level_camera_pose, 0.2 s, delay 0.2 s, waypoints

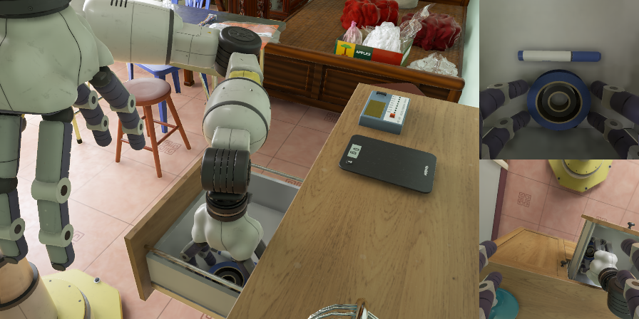R -211 350 397, 0 100 0, 16 0 99, 202, tips 30 -117 235, 29 116 235, -29 116 235, -29 -116 235. L -20 791 555, 0 100 0, 89 0 -45, 102, tips 29 64 234, 29 -64 234, -29 -63 234, -29 63 234. Camera 1403, 1 61 79, 100 -1 0
R447587349500600500516500599202t500500500i500500500m500500500r500500500 L495698389500600500589500455102t500500500i500500500m500500500r500500500

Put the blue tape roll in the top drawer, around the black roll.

L493690390500600500590500456102
